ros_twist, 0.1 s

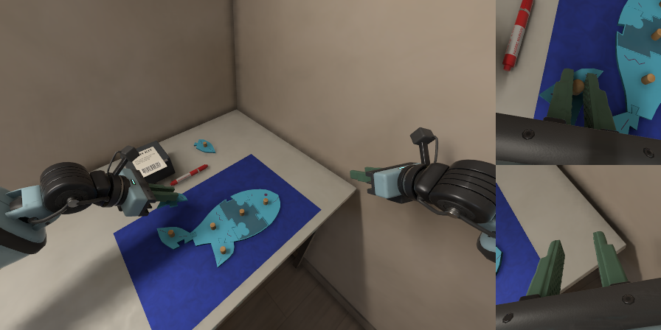R 538 -283 136, 74 20 -64, 26 -97 0, 32. L 517 201 80, 45 -55 -70, -78 -63 -1, 13. Base. Head 0 46. Camera 202 0 510, 70 0 -72, 0 -100 0

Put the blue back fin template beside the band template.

right_twist: {linear: {x: 0.000, y: 0.000, z: 0.000}, angular: {x: 0.00, y: 0.00, z: 0.00}}
right_gripper: {position: 0.032}
left_twist: {linear: {x: 0.083, y: -0.193, z: 0.003}, angular: {x: 0.00, y: 0.01, z: 0.58}}
left_gripper: {position: 0.000}
cmd_vel: {linear: {x: 0.000, y: 0.000}, angular: {z: 0.00}}
head: {pan: 0.00, tilt: 0.00}
